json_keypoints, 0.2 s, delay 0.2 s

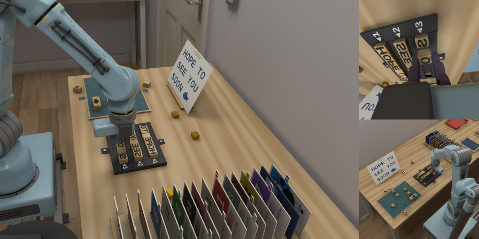R 398 -123 43, 1 0 -100, -100 -1 -1, 23. Camera 302 -829 632, 27 77 -58, 95 -30 5
{"arm": {"points": [397.0, -123.1, 163.4, 419.6, -123.1, 43.6, 376.6, -123.5, 43.2]}}

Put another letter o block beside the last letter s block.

{"arm": {"points": [397.0, -123.6, 161.3, 416.8, -123.2, 41.5, 379.6, -123.5, 41.1]}}
